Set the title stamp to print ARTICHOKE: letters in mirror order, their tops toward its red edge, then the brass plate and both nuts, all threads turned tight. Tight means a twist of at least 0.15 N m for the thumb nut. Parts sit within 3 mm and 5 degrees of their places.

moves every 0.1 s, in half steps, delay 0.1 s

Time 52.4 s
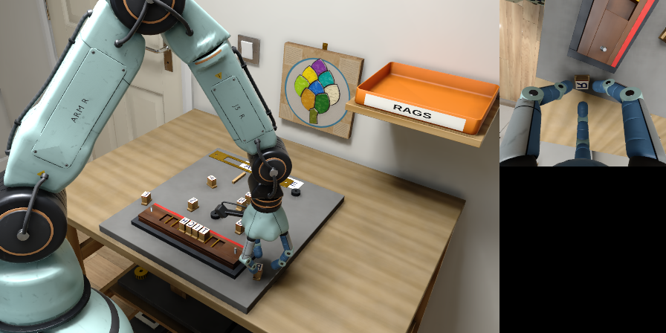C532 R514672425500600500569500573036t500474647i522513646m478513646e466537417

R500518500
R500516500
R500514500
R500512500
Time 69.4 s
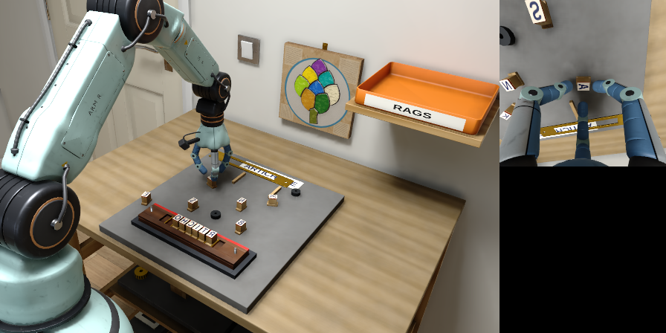C532 R483672511500600500482500598036t500474646i522513646m478513646e450552453

hold
R500500500
hold
R500508498
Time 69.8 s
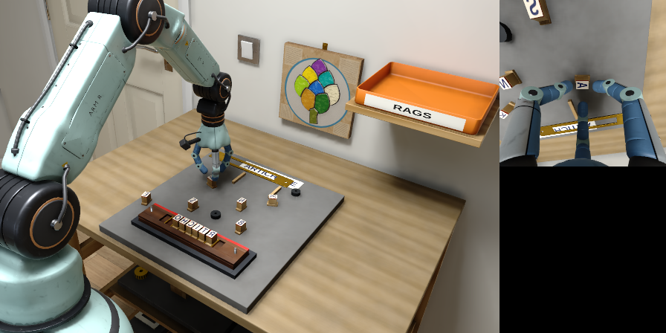C532 R483672511500600500482500598036t500474646i522513646m478513646e450552453

R500516500
R502520500500502500500
R502518500
R500514500
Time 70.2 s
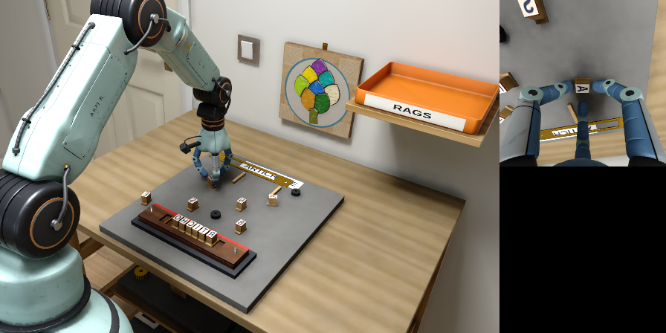C532 R483676511500600500483500598036t500474646i522513646m478513646e451554455

R500510500
R500506500
hold
hold
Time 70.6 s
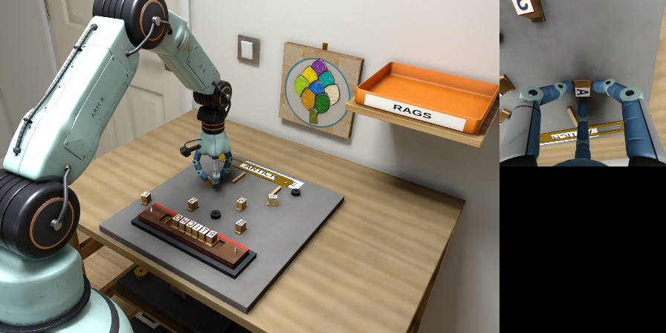C532 R483677511500600500483500598036t500474646i522513646m478513646e451555455

Rt500511500i491495500m509494500
Rt500502499i497498499m503498499
Rt500503500i497498500m503498500
Rm504498500
Rt500498501i501501501m503498501
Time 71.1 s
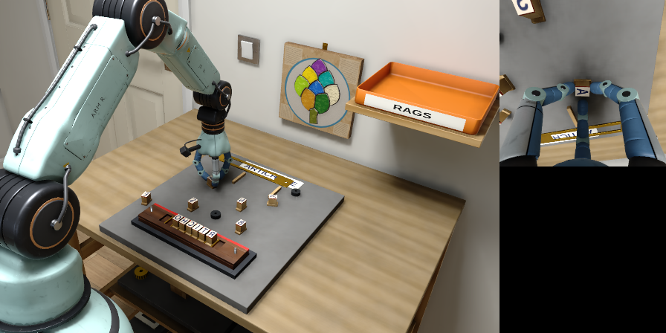C532 R483677511500600500483500598026t500478646i518511646m483510646e451555455

Rm504498500
Rt500501500i498499500m501499500
Rt500506498i494496497m505497497
Rt500505500i495497500m502499500
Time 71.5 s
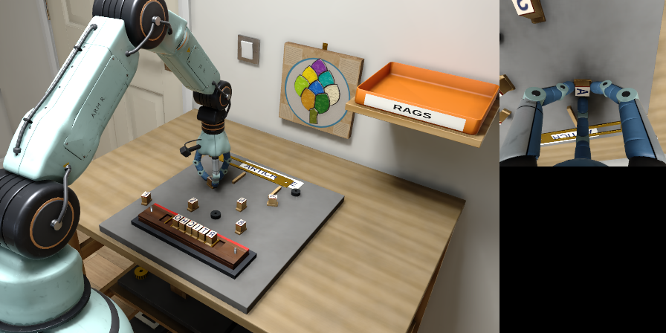C532 R483677511500600500483500598023t500479646i517510646m486508646e451555455

Rt500502500i499499500
Rt500501500i498498499m502499500
Rt500505498i493495496m506497497
Rt500508496i490493494m509495494
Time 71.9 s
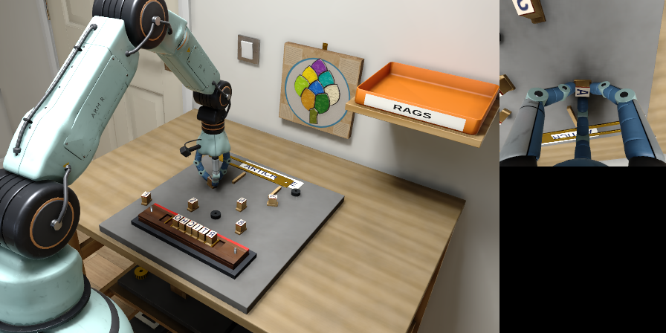C532 R483677511500600500483500598017t500480646i515510646m490506645e451555455

hold
Rt500509496i492492496m506497497
Rt500508497i493491496m504498499
Rt500505498i496493498m500500501
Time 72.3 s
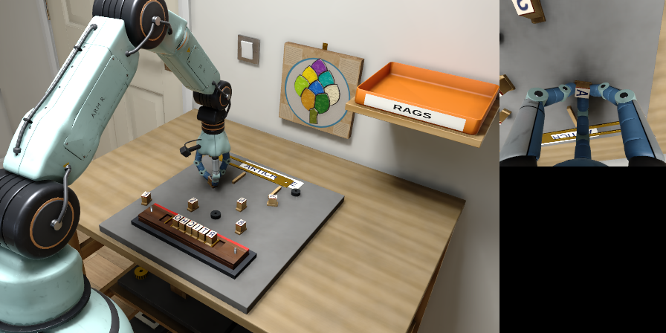C532 R483677511500600500483500598014t500481646i514510646m493504643e451555455

Ri496492497
hold
R500496500m501499499
R500488500
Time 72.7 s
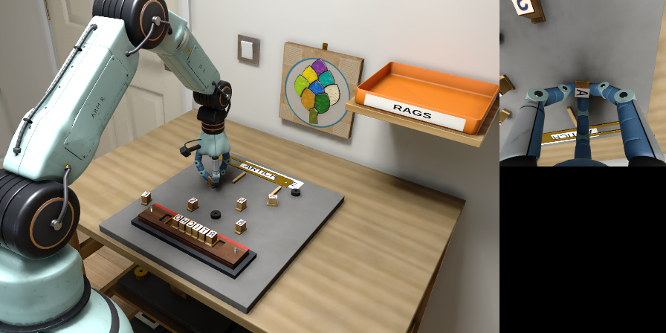C532 R483676511500600500483500598014t500481646i514510646m493504643e451555455

R500474498
R500460496500502500500
R501452486500508500500
R503450470498516500500t500507498i495492497
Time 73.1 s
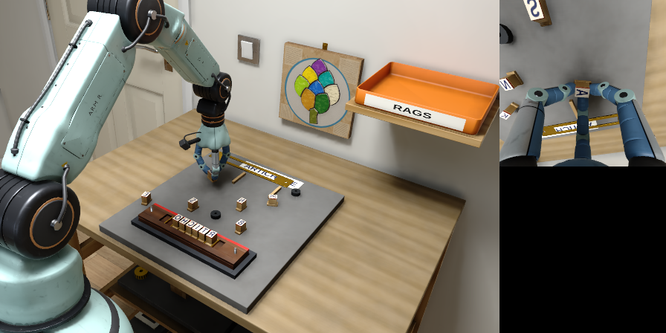C532 R483667509500600500487500599014t500481646i515510646m493504643e449550451

R507456445500528502500
R511464423500542502500t500507497
R511478407500550500500i494491496
R512490396498556500500
